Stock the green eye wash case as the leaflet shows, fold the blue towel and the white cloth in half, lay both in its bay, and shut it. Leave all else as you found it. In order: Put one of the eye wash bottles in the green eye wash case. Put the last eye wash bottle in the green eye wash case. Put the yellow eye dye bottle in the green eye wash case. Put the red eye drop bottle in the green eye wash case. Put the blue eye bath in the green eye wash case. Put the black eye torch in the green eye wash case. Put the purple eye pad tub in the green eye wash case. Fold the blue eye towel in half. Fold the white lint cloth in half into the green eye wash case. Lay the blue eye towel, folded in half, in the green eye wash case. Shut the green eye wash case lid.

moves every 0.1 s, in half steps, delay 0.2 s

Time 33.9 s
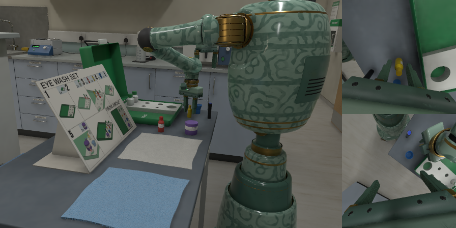C517 R543548615500600500421500439110e608484649 L526596583500600500426500567020e477510539

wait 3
L500486500
L497470501
L487450506500492500500
L471438511500484500500
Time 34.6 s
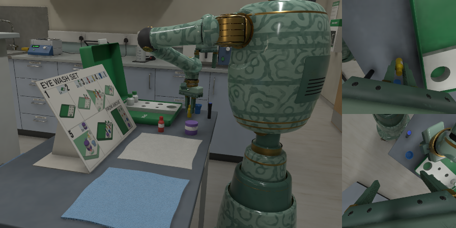C517 R543548615500600500421500439110e608484649 L525594583500600500426500567020e477508538

L444444522500470500500
L418460530500458500500
L406474536500452500500
L401478537500450500500
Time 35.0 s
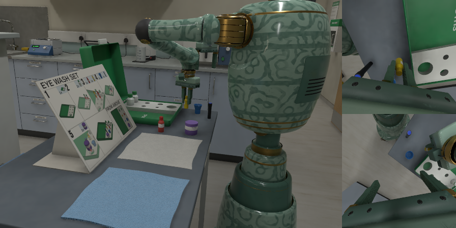C517 R544548615500600500421500439110e608484649 L517583586500600500416500554020e474500533

L403478537500450500500
L403478537500450500500
L403478537499450502500
L402480535501450503500
